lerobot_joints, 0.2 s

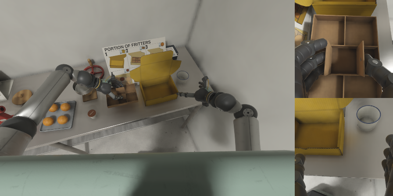R joints -10 16 16 117 -58 -41 130, 532 -260 999, 70 29 -65, 35 -94 -5, 126, tips 0 -75 145, 23 74 147, 0 74 147, -23 74 147. L joints 32 37 -33 79 -71 -9 110, 565 162 943, 15 -62 -77, -98 -19 -4, 53, tips 0 37 145, 23 -35 146, 0 -34 146, -23 -33 146. Torso joints 904. Base. Camera 122 -1 1615, 51 -1 -86, -2 -100 0
{"right_j1.pos": -10.2, "right_j2.pos": 16.0, "right_j3.pos": 16.5, "right_j4.pos": 116.9, "right_j5.pos": -57.8, "right_j6.pos": -41.5, "right_j7.pos": 130.2, "right_grip.pos": 100, "right_thumb_x.pos": 0.0, "right_thumb_y.pos": -75.3, "right_thumb_z.pos": 145.1, "right_index_x.pos": 23.0, "right_index_y.pos": 73.6, "right_index_z.pos": 146.7, "right_middle_x.pos": 0.0, "right_middle_y.pos": 73.6, "right_middle_z.pos": 146.7, "right_ring_x.pos": -23.0, "right_ring_y.pos": 73.6, "right_ring_z.pos": 146.7, "left_j1.pos": 32.2, "left_j2.pos": 37.0, "left_j3.pos": -33.5, "left_j4.pos": 78.9, "left_j5.pos": -71.4, "left_j6.pos": -8.9, "left_j7.pos": 110.2, "left_grip.pos": 42, "left_thumb_x.pos": 0.0, "left_thumb_y.pos": 37.1, "left_thumb_z.pos": 144.7, "left_index_x.pos": 23.0, "left_index_y.pos": -34.8, "left_index_z.pos": 146.0, "left_middle_x.pos": 0.0, "left_middle_y.pos": -33.8, "left_middle_z.pos": 146.3, "left_ring_x.pos": -23.0, "left_ring_y.pos": -32.8, "left_ring_z.pos": 146.4, "t1.pos": 904.4, "forward.pos": 0.0, "left.pos": 0.0, "turn_left.pos": 0.0}

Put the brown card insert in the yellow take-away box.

{"right_j1.pos": -10.1, "right_j2.pos": 16.0, "right_j3.pos": 16.4, "right_j4.pos": 116.8, "right_j5.pos": -57.8, "right_j6.pos": -41.5, "right_j7.pos": 130.2, "right_grip.pos": 100, "right_thumb_x.pos": 0.0, "right_thumb_y.pos": -75.3, "right_thumb_z.pos": 145.1, "right_index_x.pos": 23.0, "right_index_y.pos": 73.6, "right_index_z.pos": 146.8, "right_middle_x.pos": 0.0, "right_middle_y.pos": 73.6, "right_middle_z.pos": 146.8, "right_ring_x.pos": -23.0, "right_ring_y.pos": 73.6, "right_ring_z.pos": 146.8, "left_j1.pos": 33.6, "left_j2.pos": 34.9, "left_j3.pos": -33.7, "left_j4.pos": 83.2, "left_j5.pos": -73.2, "left_j6.pos": -11.8, "left_j7.pos": 116.2, "left_grip.pos": 30, "left_thumb_x.pos": 0.0, "left_thumb_y.pos": 23.2, "left_thumb_z.pos": 142.3, "left_index_x.pos": 23.0, "left_index_y.pos": -27.4, "left_index_z.pos": 145.1, "left_middle_x.pos": 0.0, "left_middle_y.pos": -25.9, "left_middle_z.pos": 145.3, "left_ring_x.pos": -23.0, "left_ring_y.pos": -26.3, "left_ring_z.pos": 145.5, "t1.pos": 904.2, "forward.pos": 0.0, "left.pos": 0.0, "turn_left.pos": 0.0}
